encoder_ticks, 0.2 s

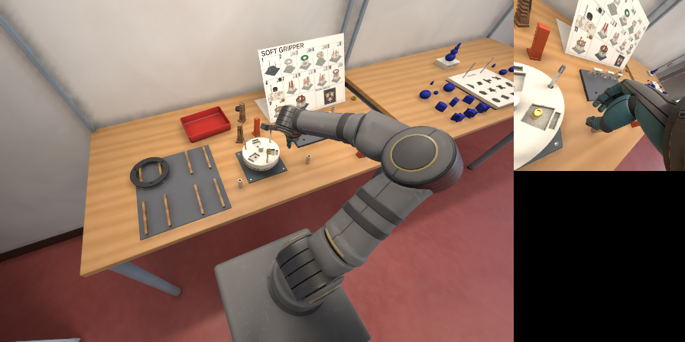R joints 87 42 81 119 -90 56 91, 462 -190 102, 0 0 -100, 63 -78 0, 21, tips 13 23 105, 18 57 106, 3 56 105. Torso joints 524. Base. Camera 7 130 663, 55 -22 -80, -38 -93 0
3036,2531,2965,3398,1019,2684,3078,21,13,23,105,18,57,106,3,56,105,524,0,0,2048

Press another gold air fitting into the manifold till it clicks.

3086,2603,2921,3330,989,2593,2897,22,13,23,105,17,56,106,3,57,105,524,0,0,2048
